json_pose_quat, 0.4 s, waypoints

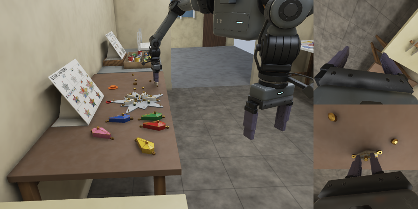R 159 -725 41, 0 0 -100, -14 -99 0, 29. L 300 450 244, 0 0 -100, 100 0 0, 94. Base. Camera 742 837 545, -32 -86 -39, -93 36 -4
{"right": {"position": [0.159, -0.725, 0.041], "rotation": [0.001, 0.997, -0.071, 0.000], "gripper": 0.029}, "left": {"position": [0.300, 0.450, 0.244], "rotation": [0.001, 0.707, 0.707, 0.001], "gripper": 0.094}, "base": [0.000, 0.000, 0.000]}

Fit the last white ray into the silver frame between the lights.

{"right": {"position": [0.159, -0.726, 0.041], "rotation": [0.000, 0.997, -0.071, 0.003], "gripper": 0.000}}
